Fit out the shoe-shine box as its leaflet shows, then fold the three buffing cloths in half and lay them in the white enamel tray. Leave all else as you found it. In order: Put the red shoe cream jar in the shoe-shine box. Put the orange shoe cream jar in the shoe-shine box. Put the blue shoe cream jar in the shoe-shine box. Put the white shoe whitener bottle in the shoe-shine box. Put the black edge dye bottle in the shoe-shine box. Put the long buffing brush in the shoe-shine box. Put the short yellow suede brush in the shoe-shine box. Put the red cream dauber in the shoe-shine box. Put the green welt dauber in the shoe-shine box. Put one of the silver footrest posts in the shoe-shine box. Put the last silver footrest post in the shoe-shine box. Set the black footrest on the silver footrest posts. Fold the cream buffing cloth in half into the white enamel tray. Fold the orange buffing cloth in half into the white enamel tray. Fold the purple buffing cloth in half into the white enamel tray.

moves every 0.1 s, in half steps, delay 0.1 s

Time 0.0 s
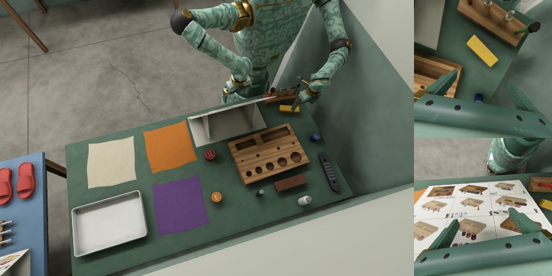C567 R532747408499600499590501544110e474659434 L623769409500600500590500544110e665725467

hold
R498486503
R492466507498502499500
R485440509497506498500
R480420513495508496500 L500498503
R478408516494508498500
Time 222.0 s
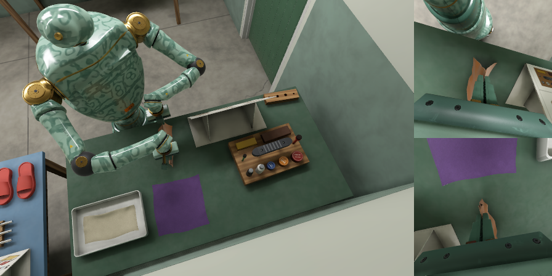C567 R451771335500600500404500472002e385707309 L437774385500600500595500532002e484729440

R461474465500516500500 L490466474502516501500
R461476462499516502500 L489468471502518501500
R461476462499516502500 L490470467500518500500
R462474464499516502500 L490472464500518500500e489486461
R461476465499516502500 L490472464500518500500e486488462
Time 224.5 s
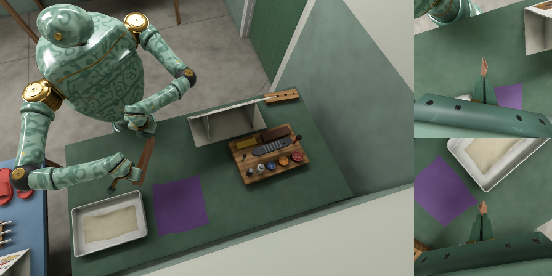C567 R419749305500600501402499520002e348691293 L429749355500600500598500481002e474711409

B503500477
B505500464
B506500453
B507500442
B507500433
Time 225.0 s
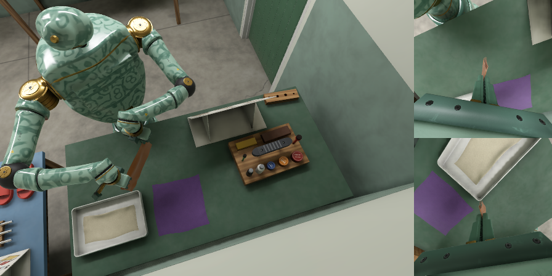C567 R406749298500600501405499531002e336691294 L422749347500600500595500469002e473711398

B508500427
B509500422
B510500420
B510499420
B509499422
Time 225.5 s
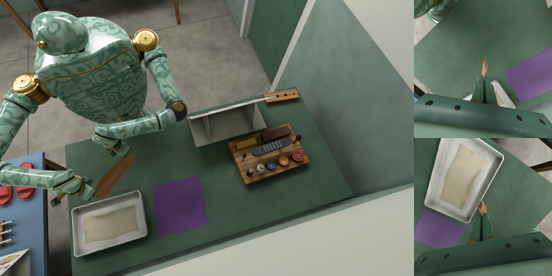C567 R373749290500600501417499556002e306691304 L402749332500600500583500445002e465711368

B508500426
B508500432
B507500440
B506500450
B505500461
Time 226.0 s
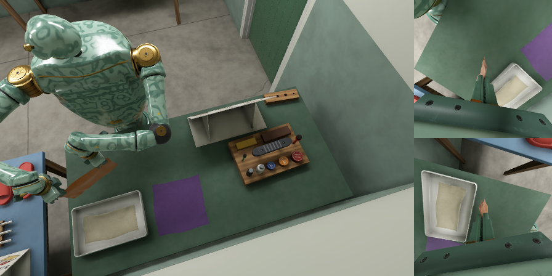C567 R343749290500600501433499574002e280691321 L381749324500600500567500426002e450711343

B503500474
B501500487
hold
hold
hold
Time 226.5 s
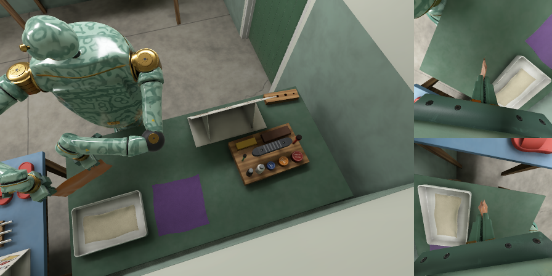C567 R335749291500600501438499579002e273691328 L375749323500600500562500422002e444711335

hold
hold
hold
hold
hold
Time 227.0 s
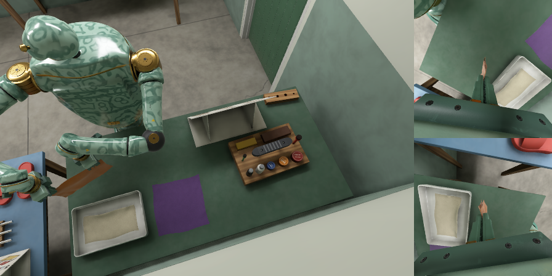C567 R335749291500600501438499579002e273691328 L375749323500600500562500422002e444711335

hold
hold
hold
hold
hold
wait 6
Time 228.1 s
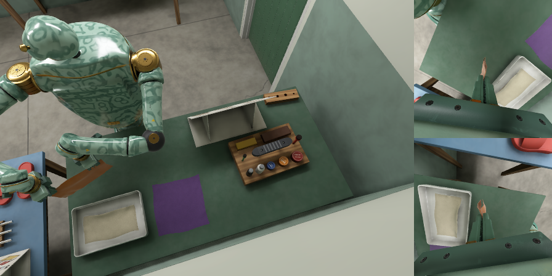C567 R335749291500600501438499579002e273691328 L375749323500600500562500422002e444711335

hold
hold
hold
hold
hold
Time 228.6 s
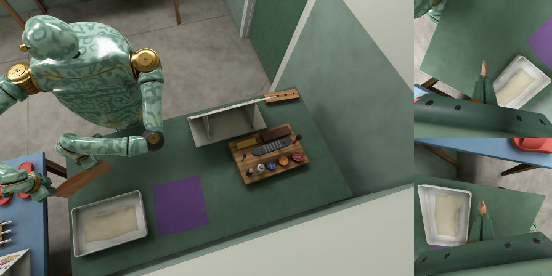C567 R335749291500600501438499579002e273691328 L375749323500600500562500422002e444711335

hold
hold
hold
hold
hold
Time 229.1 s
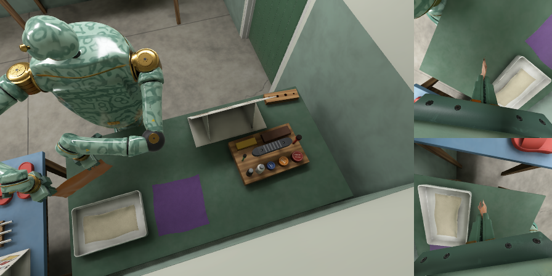C567 R335749291500600501438499579002e273691328 L375749323500600500562500422002e444711335

R506500489498502499500 L507500488498502499500
R511502479496506499500 L516502472497506498500
R520504465492508497500 L525504454494508498500
R526506457491510495500 L530506445492510497500
R527506452489512494500 L534506440491512495500e506518505
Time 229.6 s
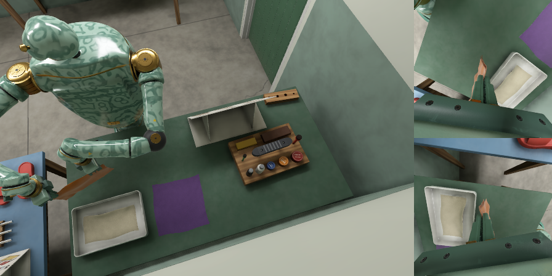C567 R338750286502600498442503581002e275691326 L379749316501600497559497420002e446712336

R527506452489512494500 L534506440491512495500e502520507
R527506452489512494500 L532506439491512495500e504514505
R527504452489512494500 L532506439489512494500e507500500
R527506452489512494500 L533506437489512494500
R527504452489512494500 L533504437491510495500
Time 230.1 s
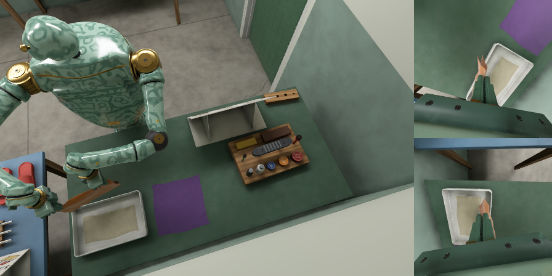C567 R344751273506599490451512586002e283694322 L388751300505599490550488414002e447715337

R527506452489512494500 L534504440491510495500
R525506451488512496500 L532506439491512495500
R524508453488510496500 L530506438489512494500
R525508451486510495500 L529508439488510496500
R522510451484510495500 L528510438485510496500
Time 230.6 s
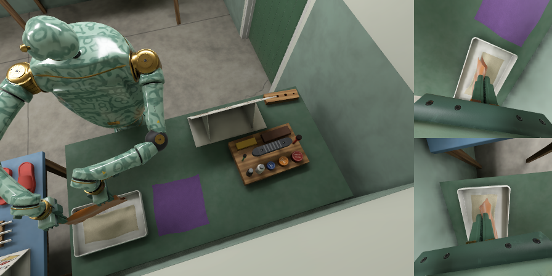C567 R351754261508598481460521589002e291697319 L396753284508598482541481411002e446717337

R522512451482508494500 L529512436482510494500e488516506
R522512451482506494500 L527514435480508493500e487516507
R522514451482508494500 L526514437480508493500e492508504
R523514450482508494500 L526514437481508495500
R523512450482508494500 L524512435481508495500
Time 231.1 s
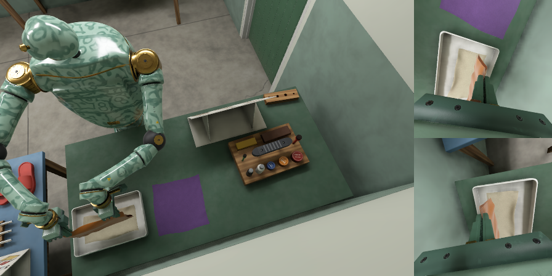C567 R357757248511594467468535588002e299700317 L404757267512594469533467412002e443720338

R521514453482508494500 L524512435481508495500
R517516458482508494500 L525514438479508494500
R514522465482504494500 L521520446479508494500
R512530474485502496500 L517528458482506494500
R507530485488502496500 L508532476485502496500
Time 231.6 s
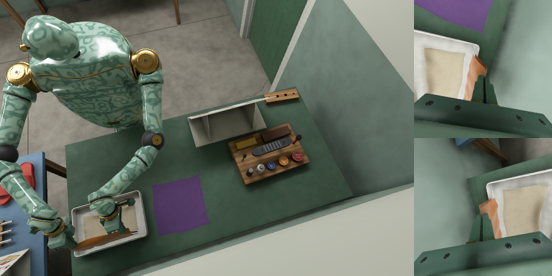C567 R362763237514587453475549584002e307705317 L410762252514588454525452416002e443718337

R501524496491502498500 L502530491490500497500
R499518504 L499524502
R498518509 L497520508
R496524512 L497524513
R496528515 L495528516
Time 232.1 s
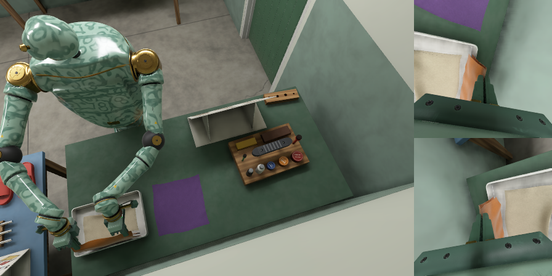C567 R362769236514585449476553582002e307709318 L411769251515585449524447418002e442721339

R494528521 L494526521
R493526525 L493524525
R494524528e475506506 L494522528
R491522528e475504506 L494524528
R492522530 L492524527
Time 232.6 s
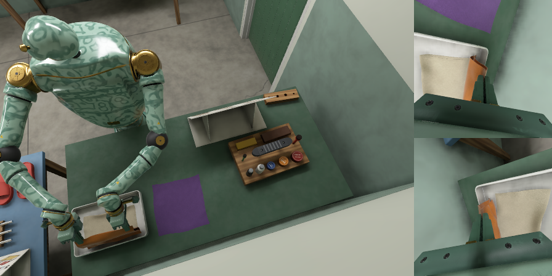C567 R361776242514585449476553581002e303712319 L409776256515585449524447419002e445727341

R491522528 L491522528
R492524530 L494522528
R492522527 L494524528
R492522527 L492524527
R492522527 L491524528
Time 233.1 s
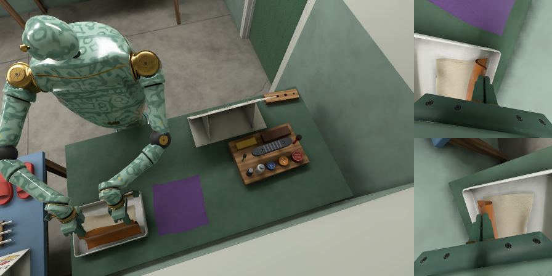C567 R358782249514585449476553581002e297715321 L407782263515585449524447418002e447732345

R492522530 L494522528
R492522530 L494522528
R492524530 L494522528
R492524530 L492522530
R494522528 L492522530e509512512
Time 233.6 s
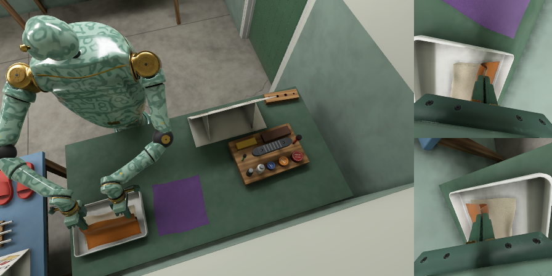C567 R356788256514585449476553581002e293718324 L405788270515585449524447418002e448737349

R491522528 L492522530
R491520528 L492522527
R492520527 L493522525
R495514516 L497514518
hold
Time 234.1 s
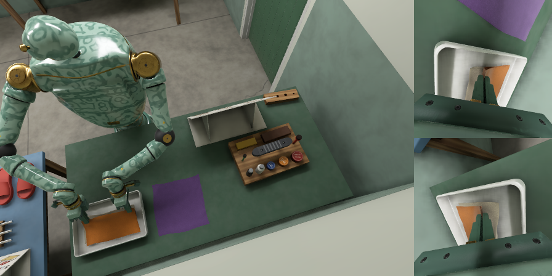C567 R354794263514585449476553582002e289721326 L403794277515585449524447418002e450741352

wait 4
R499498502 L499498502
hold
hold
L500498500
hold
R499500502 L502498501
R498502506 L500502507
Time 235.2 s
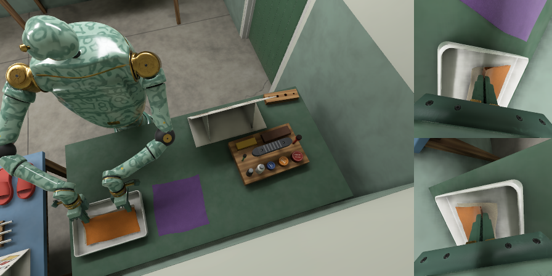C567 R354794263514585449476553582002e289722327 L403794278515585449524447418002e450741352

R497506510 L497506510
L498506509
hold
hold
hold
R498502506 L499500504
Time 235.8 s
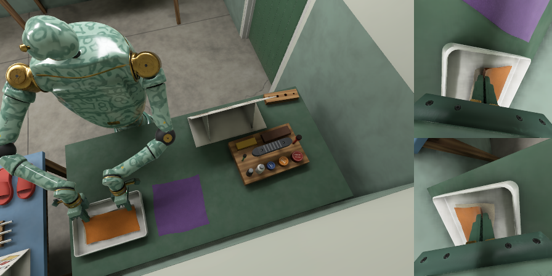C567 R354795265514585449476553582002e288722327 L402795279514585449524447418002e450742353

R497504510 L498502509
R496504512 L497504510
R497502510500500500510 L497504510498500499510
R498500506
R499498502500500500514 L499498504500500500509
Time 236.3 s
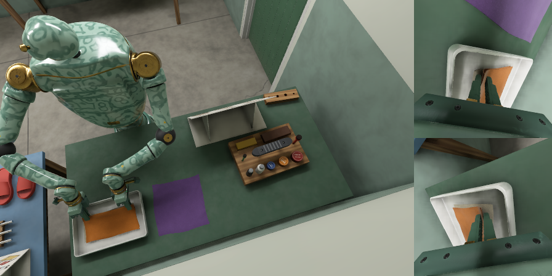C567 R353796267514585449476553582012e287723328 L402796281515585449524447419012e450743354

R500494500 L499494502
R499494502 L499494502
R498494506 L499494504
R497494510 L497494510
R497494513 L497492513
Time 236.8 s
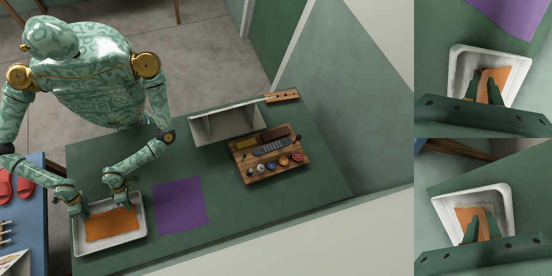C567 R353795268514585449476553582020e286722328 L402795282515585449524447419020e450743354

R497490513 L496490515
R495486514 L495486514
R496478512 L496480512
R497470513 L497470513
R497462513500500500504 L496462515500500500504
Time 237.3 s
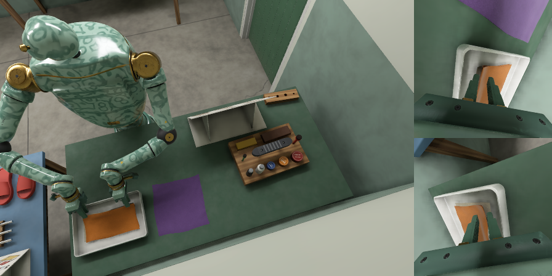C567 R352791271515585449476553581020e283721329 L400791285515585449524447419020e451744355

R497458513 L496456512
R497456510500500500507 L495454509500500500508
R494450511 L494446508
R490442513502498501503e478464499 L490440510502498501500e493490487
R479444517508494503500e474456500 L481446511508492506500
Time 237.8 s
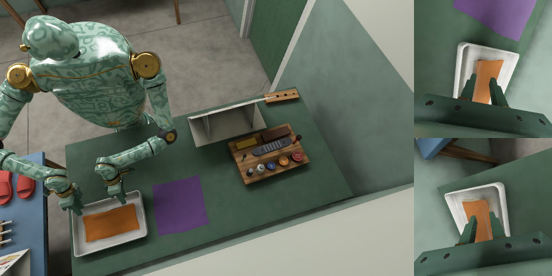C567 R351779274515585449476553581032e279716330 L399779288514585449524447419030e452743355

R469454524514488508500 L473458509513484513504
R458464528520484510500 L464468505515478517500
R450472532521482511505 L459476504517476518500
R447474533523482510500 L459478504515476519500
R448474535524480511500 L458478505515476519505
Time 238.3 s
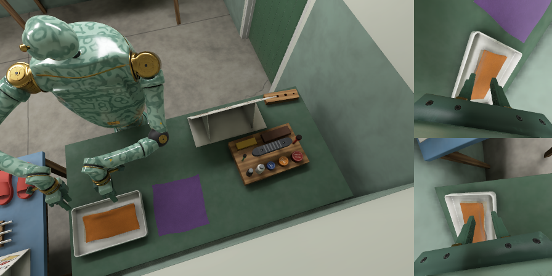C567 R341769280513592463463540584037e271706332 L391769289510592461543461419034e442741351

R446474534524480511500 L459478504515476519500
R446474534523480513504 L459478504517476521500
R444474533523480513500 L459476504517478521500
R444472533523480513500 L458476505517478518504
R444472533524482511500 L458476505517476518500e471476485
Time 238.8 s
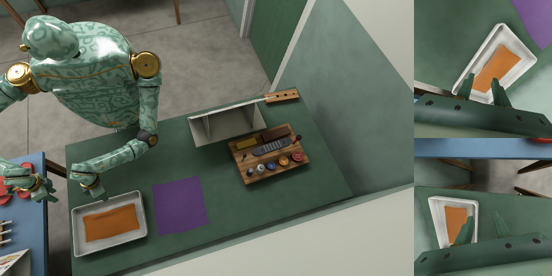C567 R327762288508598483445518581041e263698336 L380764290499597476565482426043e431738348

R447474533524482511503 L459476504515478519500e485470481
R458478525520486510500 L468480503511482516500e496472482
R471484518512490507500 L479486501507488510500e500478487
R484492511508494503500 L490492503505494506500
L496496502
